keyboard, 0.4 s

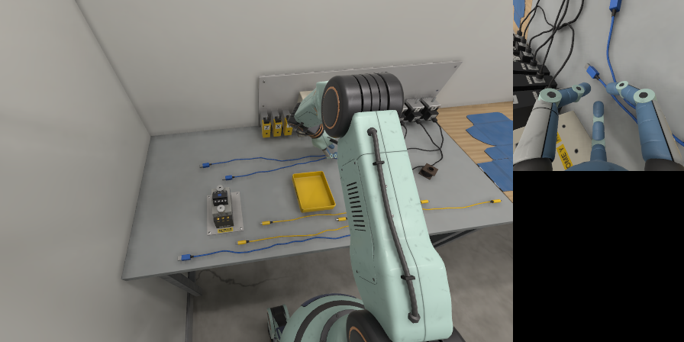R 321 647 585, 69 72 11, -71 70 -11, 28, tips 0 -22 147, 19 11 146, -19 11 146. Base. Head -8 54. Camera 1542, 0 81 59, 100 0 0

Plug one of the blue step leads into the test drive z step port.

> d7 r1 s1 e3 l1
